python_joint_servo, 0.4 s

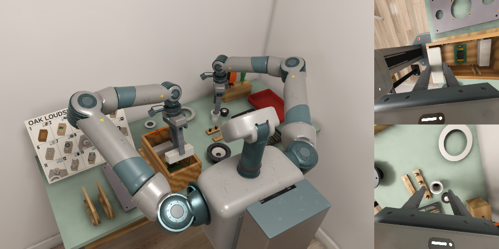R joints 108 39 -119 82 -73 75 -25, 691 -316 908, 0 0 -100, 89 -46 0, 75. L joints 116 22 -106 113 -52 78 -6, 426 41 1001, -30 0 -95, 95 4 -30, 39. Torso joints 635. Base. Camera -396 460 1990, 64 -36 -68, -47 -88 2
right.servo_j([1.890, 0.687, -2.076, 1.438, -1.277, 1.315, -0.443])
right.gripper.move(0.075)
left.servo_j([2.021, 0.382, -1.847, 1.980, -0.912, 1.354, -0.104])
left.gripper.move(0.039)
torso.move(0.635)
base.move(0.000, 0.000, 0.000)

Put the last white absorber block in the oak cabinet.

right.servo_j([1.891, 0.688, -2.076, 1.439, -1.277, 1.315, -0.443])
left.servo_j([1.999, 0.375, -1.855, 1.985, -0.928, 1.332, -0.091])
left.gripper.move(0.037)
